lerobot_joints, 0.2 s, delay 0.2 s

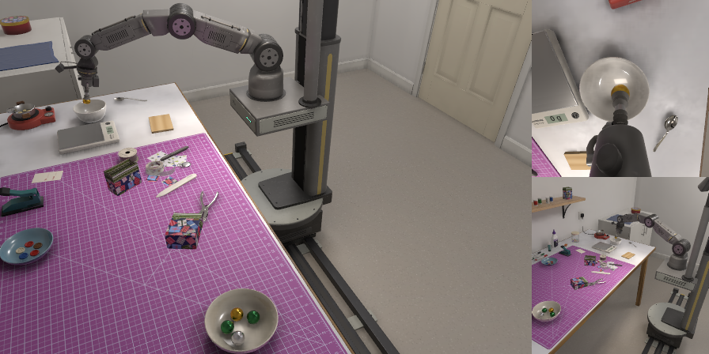R joints 11 59 -9 50 13 58 -20, 732 -165 77, 25 0 -97, 0 -100 0, 0. Torso joints 376. Base. Camera 715 1474 792, -33 -74 -59, -91 41 -1
{"j1.pos": 10.9, "j2.pos": 59.1, "j3.pos": -8.9, "j4.pos": 49.7, "j5.pos": 12.9, "j6.pos": 58.0, "j7.pos": -19.9, "grip.pos": 0, "t1.pos": 376.3, "forward.pos": 0.0, "left.pos": 0.0, "turn_left.pos": 0.0}

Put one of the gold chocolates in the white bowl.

{"j1.pos": 11.3, "j2.pos": 62.7, "j3.pos": -8.2, "j4.pos": 50.8, "j5.pos": 13.2, "j6.pos": 53.2, "j7.pos": -20.7, "grip.pos": 0, "t1.pos": 376.3, "forward.pos": 0.0, "left.pos": 0.2, "turn_left.pos": 0.0}
